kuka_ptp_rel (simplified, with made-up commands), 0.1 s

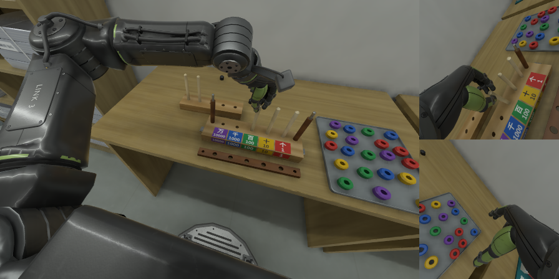R joints 103 64 -68 58 93 -87 -24, 538 -501 1013, 1 0 -100, 94 35 1, 96, tips 15 -12 123, 23 106 124, 6 106 125, -10 40 66, -21 39 60. L joints 108 29 -91 111 72 -63 55, 472 -19 942, 11 -6 -99, -81 57 -12, 9, tips 16 -35 124, 24 -59 125, 6 -60 125, -10 -43 56, -22 -42 51. Torso joints 261. Base. Camera 95 20 1224, 60 18 -78, 29 -96 0

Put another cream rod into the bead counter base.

R: PTP_REL {A1 0.13, A2 -0.08, A3 0.00, A4 -0.06, A5 -0.06, A6 -0.11, A7 0.03}
L: PTP_REL {A1 1.96, A2 1.14, A3 -0.01, A4 -1.21, A5 3.07, A6 0.24, A7 -2.61}
L: GRIP(23.4)
L: SET_middle({middle_x 0.0, middle_y 1.5, middle_z -0.1})
L: SET_ring({ring_x 0.0, ring_y -1.0, ring_z 0.0})
L: SET_little({little_x -1.0, little_y -1.0, little_z 0.0})
SET_torso({t1 -0.8})
